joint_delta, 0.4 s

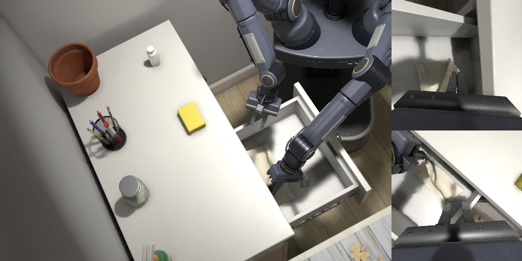R joints 19 22 20 124 98 -39 76, 445 -285 925, 37 -24 -90, -25 -96 15, 24. L joints -24 88 17 40 139 -29 68, 665 -231 831, 43 -43 -79, 22 -81 55, 2. Torso joints 523. Camera 1191 -207 2643, -38 -16 -91, -6 99 -14

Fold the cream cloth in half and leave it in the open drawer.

R522593501462499550335500 L500500500501500501500503
